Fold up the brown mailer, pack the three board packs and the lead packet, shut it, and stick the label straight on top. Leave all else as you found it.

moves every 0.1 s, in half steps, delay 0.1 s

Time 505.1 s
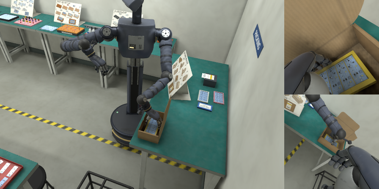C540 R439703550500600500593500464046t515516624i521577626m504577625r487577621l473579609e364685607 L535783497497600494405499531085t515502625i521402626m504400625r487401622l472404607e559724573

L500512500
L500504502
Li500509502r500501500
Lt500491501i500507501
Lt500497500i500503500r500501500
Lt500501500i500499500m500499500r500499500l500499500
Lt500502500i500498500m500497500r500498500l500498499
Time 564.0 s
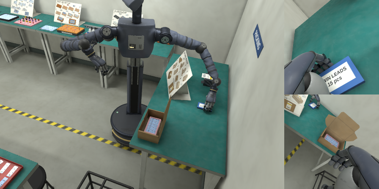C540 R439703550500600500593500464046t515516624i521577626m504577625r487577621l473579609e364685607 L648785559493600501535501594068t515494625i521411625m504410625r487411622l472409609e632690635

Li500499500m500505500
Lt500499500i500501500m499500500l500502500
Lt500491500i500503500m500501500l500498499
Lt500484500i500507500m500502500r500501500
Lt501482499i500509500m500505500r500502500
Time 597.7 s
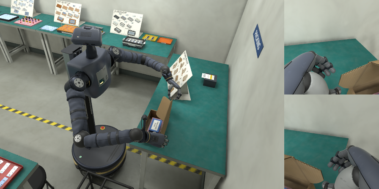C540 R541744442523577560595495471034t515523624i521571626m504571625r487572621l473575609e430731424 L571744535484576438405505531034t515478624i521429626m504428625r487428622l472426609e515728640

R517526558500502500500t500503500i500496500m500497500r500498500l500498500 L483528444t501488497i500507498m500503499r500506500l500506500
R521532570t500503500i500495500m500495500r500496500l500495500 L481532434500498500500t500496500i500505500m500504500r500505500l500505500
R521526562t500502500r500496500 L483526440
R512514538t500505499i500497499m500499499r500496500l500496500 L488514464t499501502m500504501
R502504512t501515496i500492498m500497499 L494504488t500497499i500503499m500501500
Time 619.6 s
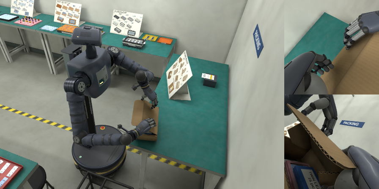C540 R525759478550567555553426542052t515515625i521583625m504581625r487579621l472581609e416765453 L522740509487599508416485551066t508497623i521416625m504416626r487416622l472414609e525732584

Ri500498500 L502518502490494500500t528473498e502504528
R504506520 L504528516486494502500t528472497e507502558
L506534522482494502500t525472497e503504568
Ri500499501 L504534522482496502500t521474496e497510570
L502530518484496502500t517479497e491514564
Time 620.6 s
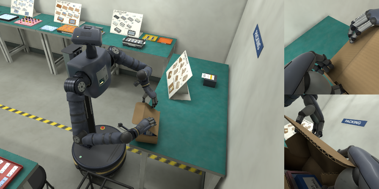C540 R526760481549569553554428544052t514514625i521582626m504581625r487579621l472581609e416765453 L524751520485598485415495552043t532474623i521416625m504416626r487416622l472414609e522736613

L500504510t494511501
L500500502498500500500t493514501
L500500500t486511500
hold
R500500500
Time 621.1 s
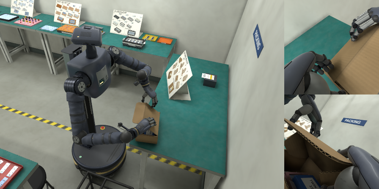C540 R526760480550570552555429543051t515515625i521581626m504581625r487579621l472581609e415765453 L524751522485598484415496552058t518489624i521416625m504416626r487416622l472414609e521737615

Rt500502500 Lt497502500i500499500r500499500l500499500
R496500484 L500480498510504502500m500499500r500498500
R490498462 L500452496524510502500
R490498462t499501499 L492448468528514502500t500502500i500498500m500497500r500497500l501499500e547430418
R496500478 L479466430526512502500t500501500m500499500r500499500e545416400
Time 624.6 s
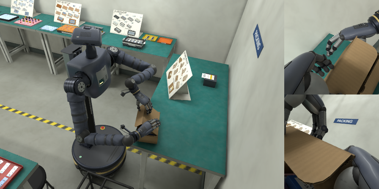C540 R530762480553561558555423531096t514490623i521603625m504604625r487605622l472603603e419767457 L516750502515598489421519559058t516490624i521417625m504417625r487422622l472420609e530722591

R502506512506504498500t502501500 Lt499503500m500496500l500491500
R502506508t502502501
Rt502502501
Lt499501500
Rt502500500
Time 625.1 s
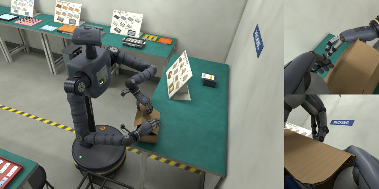C540 R531762481555558560555421526094t515494624i521603625m504604625r487605622l472603603e418769461 L516750502515598489421519559065t515494624i521414625m504413625r487413622l472411609e530722591

R502500502500500500500
Lt499499500
R500500500
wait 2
R500500502 Lt498498499
hold
Rt500500499 Lt498498500
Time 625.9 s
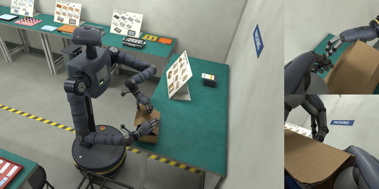C540 R531762481555558560555421527095t516494624i521603625m504604625r487605622l472603603e418769461 L516750502515598489421519559066t516494624i521414625m504413625r487413622l472411609e530722591

R500502504
R498504506 Lt498497500
Rt500501501 Lt498497500
hold
R500502502500502498500
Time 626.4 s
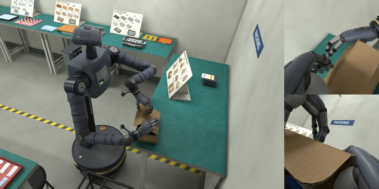C540 R530763481555558560555421527094t515495624i521603625m504604625r487605622l472603603e417769461 L516750502515598489421519559065t515494624i521414625m504413625r487413622l472411609e530722591

Rt501500500
hold
Rt501499500
Lt499497501
hold
hold
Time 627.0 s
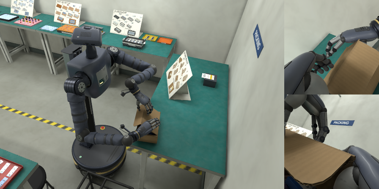C540 R530763481556558560555420526093t516495624i521603625m504604625r487605622l472603603e417769461 L516750502515598489421519559065t515493625i521414625m504413625r487413622l472411609e530722591

hold
Rt501499499 Lt500497500
hold
hold
hold
Rt501500501 Lt500497499
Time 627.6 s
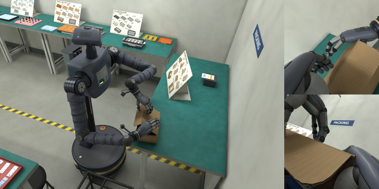C540 R530763481556558560555420526094t516494623i521603625m504604625r487605622l472603603e417769461 L516750502515598489421519559064t515493625i521414625m504413625r487413622l472411609e530722591

hold
hold
Rt501499500 Lt500497500
Rt501499499
hold
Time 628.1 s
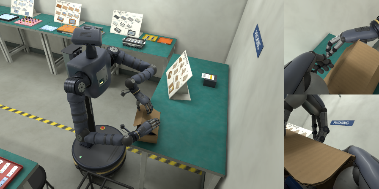C540 R530763481556558560555420526093t516495624i521603625m504604625r487605622l472603603e417769461 L516750502515598489421519559064t515493624i521414625m504413625r487413622l472411609e530722591

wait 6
Lt500498501
hold
hold
hold
hold
Lt499498500
hold
hold
hold
Lt499499499
hold
hold
hold
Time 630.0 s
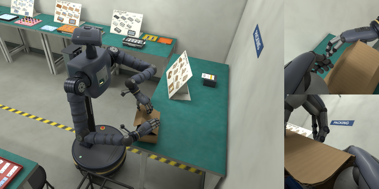C540 R530763481556558560555420526094t516495623i521603625m504604625r487605622l472603603e417769461 L516750502515598489421519559064t515493624i521414625m504413625r487413622l472411609e530722591

hold
hold
Lt500498500
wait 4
Rt502500501 Lt499498501
hold
Rt502500500
R500498500498500502500i500501500r500499500 L502502504
R500490494492498504500 L502504508500504500500
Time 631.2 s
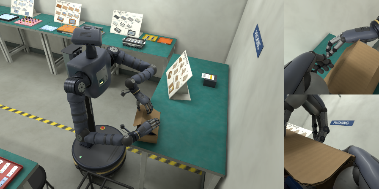C540 R530763481556558559555421526093t516495624i521603625m504604625r487605622l472603603e417769461 L516750502515598489421519559064t515493625i521414625m504413625r487413622l472411609e530722591

R498484486486496504500t501502501i500498500m500497500r500497500l500497501 L502504510498504498500
R494482480482496506500t500503501 L500506508496502496500
R492480478486496508500t498505502i500495500m500495500r500496500l500498501 L500508502494500492500t499500499l500499500
R492480476494498508500t498503501i500498500m501500500r500494500l500496502 L498508500492500490500
R496482472504502512500t499511501i500496501m500499500 L498508500492502490500
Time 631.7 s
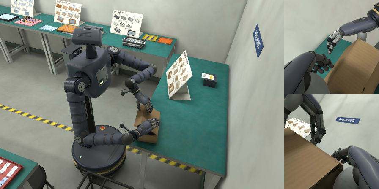C540 R529759477551567554557427537090t517495624i521600625m504600625r487601622l472600604e418765453 L517751503518597486423523559063t516492625i521414625m504413625r487413622l472411609e530723594

R502488466510504524500t500521501i500492502m500496500 L498508500494502492500
R508494464512504532500t501523500i500490502m500495500 L500506500494500492500t499498500i500501500m500501500r500501500l499498499
R510496462512506534500t501526498i499488501m500494500 L500506500494500492500
R514498464514506534500t501513499i499495500m500498500 L500506500494500494500
R520500470514506534500t500482499i500504498m500497500r500496500l500499501 L500506500496500496500
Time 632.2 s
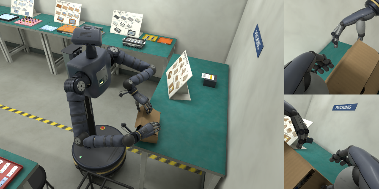C540 R529757468536573558574439530058t515519625i521587627m504595625r487596622l472596606e421759445 L516752503525595481425532558064t515493624i521414625m504414625r487414622l472412610e529725595

R526504474514508534500i501506498m500497500r500495500l500496502
R530510476512508532500t499483499m500497500 L504502500498500498500t500497501l500497499
R534512478512508532500t500497499i500500499m500497500r500497500 L504502500
R534510480514508534500i500499500 L502502500
R534510480514508534500t500503500i500498500m500499500r500498500l500498501 Ll499497499
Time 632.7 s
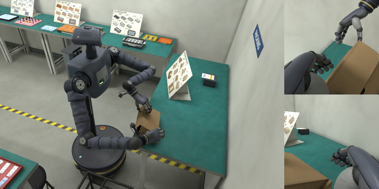C540 R536759461515573567592466517072t515504624i521590625m504590625r487591622l472593608e434750440 L516752503527594479426535558063t515493625i521415625m504414625r487414622l473412610e529726596

R534512480512508532500t500501500m500499500 Lt500497500
R534512480512506532500t500504500i500498500r500498500
R534512478512506532500t500508500i500496500m500498500
R538518488512504528500t500501500i500499500m500499500r500496500l500496500 Lt500497500
R546526506510500518500t500510500i500494500m500496500
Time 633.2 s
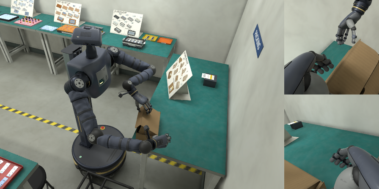C540 R545762456497566575599494509063t515510624i521586625m504588625r487588622l472590609e450741441 L516752503527594479426535558063t515493625i521415625m504414625r487414622l472412609e529726596

R552534529510494508500t500503500i500496500l500498500
R550538545508490504500i500495500m500495500r500495500l500496500
R537538564506492502500t500501500i500496500m500495500l500494500 Lt500496499
R521534584504494500500m500495500r500495500
R507530590504494500500t500503500i500497500m500495500r500496500l500497500
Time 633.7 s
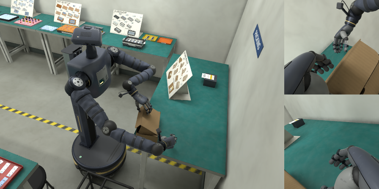C540 R556771468488559580599500515052t515514624i521580625m504582625r487581622l472582609e464737452 L516752503527594479426535558063t515492624i521415625m504414625r487414622l472411609e529726596

R499522584t500506500i500497500m500498500 Lt500496500
R495518572502496500500t501515498i500492499m500496499
R491512558502494500500t500503500i500498500m500498500
R492506540t499495500i500502500m500499500e490514504 L502504498494500492500t500495500i500502500r500503500l500503500
R494502518500498500500e492506498 L502510498484500480500t500490500i500505500m500502500l500503500
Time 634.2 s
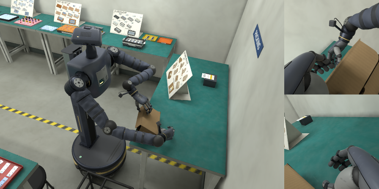C540 R555775487484557580598500519035t516525623i521573625m504577625r487578622l472580609e462745458 L516752503527594479426535558062t515492624i521415625m504414625r487414622l472411609e529726596

R498500502e498500498 L502516498478500472500t501482499i500509500m500504500r500505500l500504499
Rt501494501 L502518496476500470500t501481499i500508500m500505500r500504500l500502499
Rt501493501 L502516496474500468500t501491500i500502500m500502500r500503500e488526508
Rt501493501 L500518496474500468500t500501500i500497500m500499500e488526506
Rt502493500 L498516496480500476500m500498500
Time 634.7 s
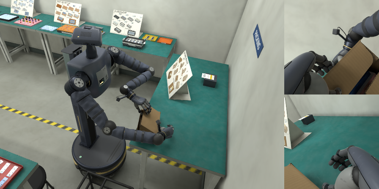C540 R555775489483557580598500520042t514520624i521577625m504577625r487578622l472580609e462745457 L518755502551577461439564547044t516479624i521422625m504418625r487420622l473418610e526733598

Rt502492500 L498508496490500488500
Lt499494500i500505500m500505500r500506500l500506499
Rt502493500 L500502500
hold
Lt499494499i500506500m500502500r500502500l499501500
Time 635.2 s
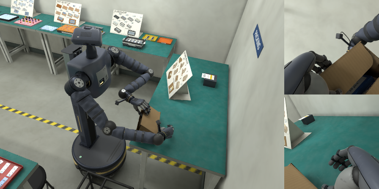C540 R555775489483557580598500521046t514517624i521577625m504577625r487578622l472580609e462745457 L518756501556570456445571543046t516482624i521421625m504421625r487424622l473424609e525734598

Lm500502500r500502500l499501500
Rt503495500 L494510500i500507499
L486526500502502502500t500494499l500501500
L482532500508502510500m500501500r500501500l500501500
L484524500516500520500
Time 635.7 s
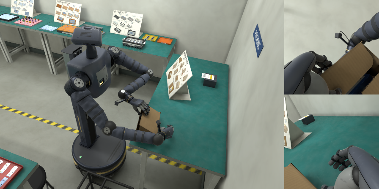C540 R555776489483557580598500521047t515515624i521577625m504577625r487578622l472580609e462745457 L516759501556570456444571543042t516480624i521423625m504424625r487427622l472425609e524736598

L488514502522500526500t499497500i500502500e504490488
L492506502524500528500t499500500i500499500m500499500r500499500l500499500e510482488
Rt502497500 L494502500524500528500t499502500i500498500m500498500r500498500l500498500e510482490
Rt502497501 L496500500524500528500t499502500i500498500m500498500r500497500l500497500
Rt501498501 L496502502524500530500t500501500i500499500m500499500r500499500l500499500
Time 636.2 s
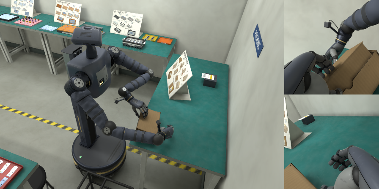C540 R555776489483557580598500521048t516515624i521577625m504577625r487578622l472580609e462745457 L513763502538588471431548554044t517481624i521421625m504422625r487427622l472425609e525734596

L494502502524500530500t500502500i500498500m500499500r500498500l500498500
Rt501499500 L496506500524502528500t500499500i500501500m500502500r500501500l501500500
L498516498524502528500t500499500r500501500l500501500e506486484
Rt500500499 L500522496520500524500t499499500i500501500m500501500r500497500l500498500
L500522496510500514500t499495499i500503500m500502499
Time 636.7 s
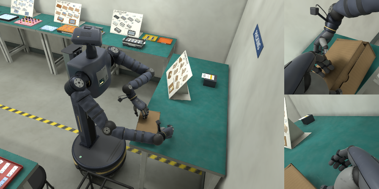C540 R554776489483557580598500520048t516514625i521577625m504577625r487578622l472580609e461745457 L511765503512599491422515561047t516482624i521420625m504420625r487426622l472423609e526731592

Rt500501500 L498518500504500506500t499502500m500503500
R500500500t499500500 Lm500503500
Rt499501500 Lm500503501
Li500502501m500504501
hold
R504476498 L500486500m500504500
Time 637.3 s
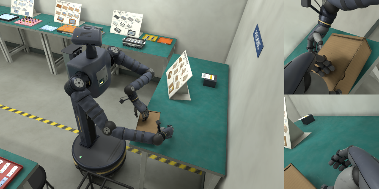C540 R554776489483557580598500520047t515516624i521577625m504577625r487578622l472580609e461745457 L511768503506600496421507562046t515483624i521423625m504421625r487422622l472421609e526731592

R512436494 L504452500i500500499m500504500
R492418486494498496500t500503500i500499500m500499500r500498500l500498500 L524430508494500502500t500499500i500501499r500502500l500501500
R446434477482494492500t500512498i500494499m500497499 L552440525486500502500m500499500e517470560
R412456473476494490500t500501500i500499500m500499500r500496500l500496500 L572458539480500498500t500498500i500501500m500501500r500503500l500502500e511476594
R402464473476492486500t500509499i500495500m500497500 L576470549480502490500t500491499i500505500m500503499e501482608
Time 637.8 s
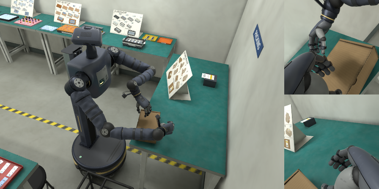C540 R548761485484565574597498523037t515522623i521574625m504575625r487576622l472578609e452745447 L518755506505599489421510561043t515483624i521424625m504425625r487424622l472422609e529725602

R402466471476492484500t500500501i500499501r500497500l500497500 L573476557484502486500t500498500i500501500m500501500r500502500l500503500e493482608
R402470467476492484500t500499500i500501500m499500500r500497500l500497500 L571474559488504484500t501490498i500505499m500503499e487478600
R404472463478492484500t500507499i500496500m500497500r500495500l500496500 L567464555492506486500t500500501i500501500m500502500r500502500l500503500e487468590
R404474461482494484500t500502500i500496500 L561452553496506490500t500494499i500504500r500502500
R404472461482494484500t500502500i500496500m500495500r500496500l500496500 L557446553496506490500t499502501i500501501m500502501r500503500l501502500
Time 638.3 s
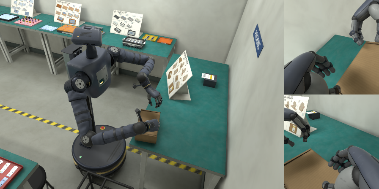C540 R522753475492582557595489530030t515527623i521571625m504572625r487570622l472572609e427746433 L538747520516596478426527562031t516475624i521429625m504429625r487427622l472426609e526717628

R404466465482494486500t500500501i500496500m500496500 L557450557492504486500t500495499i500502500m500501500
R404464469482496490500t500502501i500496500m500496500r500497500l500497500 L557460565488502480500t501490498i500505499m500504499r500502500l500502500
R402466473480498490500t500504500m500499500 L557470571484502476500t500502501i500501500m500501500
R404468475480500488500t501514496i500492498m500496499 L555480569482502476500i500499500
R410474477480500486500t500504499i500498500m500499500 L549486565484502476500i500497501
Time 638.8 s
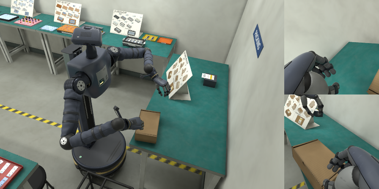C540 R497745466502591541592483534021t515530624i521565625m504567625r487566622l472568609e399736424 L554735537531589467434545561024t516471624i521433625m504431625r488430622l472428609e515711650

R422480481482500486500t499496501i500502501m500499501e402462501 L541492554486500480500
R456490490t499492502i500504501m500500501e446486507 L524498530490500488500t500501500
R486498496e486498504 L510500508
R502502496500498502500
hold
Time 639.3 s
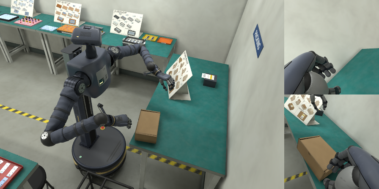C540 R484741463509594532591479536022t515528624i521565625m504565626r487566622l472568609e386731424 L562733546541582460441558557030t515476625i521430626m504431625r488430622l472428609e508710658

R500500498500500500500
hold
hold
hold
hold
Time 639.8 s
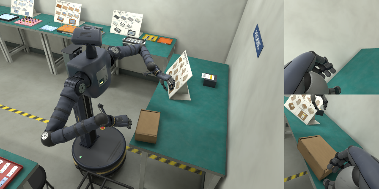C540 R484741463509594532591479537022t515528624i521565625m504565626r487566622l472568609e386731424 L562733546541582460441558557030t515476625i521430626m504431625r488430622l472428609e508710657

L502496498498500500500
L506490496494502498500
L510484494490504496500
L514480494486504496500
L516476494484504496500e494516502
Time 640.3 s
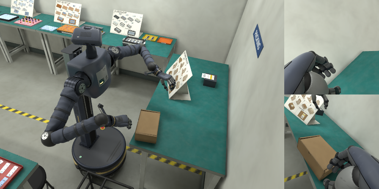C540 R484741463509594532591479536022t515528624i521565625m504565626r487566622l472568609e386731424 L564731544542579455443562554030t515476625i521430626m504431625r488430622l472428609e508710658

L518474496482504494500e492524500
L520472498480506492500e490526502
L522468504478506492500e488526502
L524468510478506492500e486528502
L526468518476506490500e482530504
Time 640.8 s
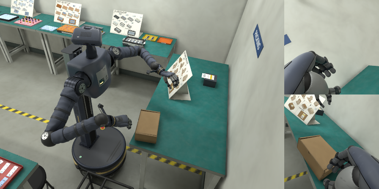C540 R484741462509594532591479536022t515528624i521565625m504565626r487566622l472568609e386731424 L569722544544566439450574545030t515476625i521430626m504431625r488430622l472428609e505717658

L526468526476508490500e478532506
L528472536478506490500e476532506
L528476546480506488500
L523482556482506488500
L521488566484504488500
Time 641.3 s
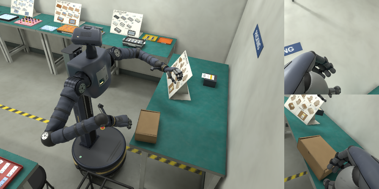C540 R484741462509594532591479536022t515528624i521565625m504565626r487566622l472568609e386731424 L576714553545548425461587531030t515476625i521430626m504431625r488430622l472428609e498725660

L517494576488504488500e460532512
L513502584492504488500
L507510592494504490500e456520516
L501514598498504492500e454516518
L495520602502504492500e452512518
